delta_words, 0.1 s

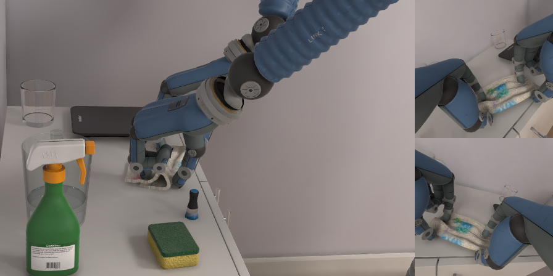R -1 625 1384, -11 98 -19, -98 -7 18, 22, tips 26 42 198, 28 110 200, 11 70 120, -18 64 106. L -28 624 1243, -2 98 21, 98 6 -18, 23, tips 26 -40 198, 28 -108 200, 11 -70 120, -18 -65 106. Camera 652, 4 40 92, 99 -10 0

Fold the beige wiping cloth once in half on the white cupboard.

R right 2 down 1 tipaway 0 close 5t500503500i500495500m500500499r500500500 L right 4 down 2 tipaway 0 close 6t500496500i500506500m500500500r500500500
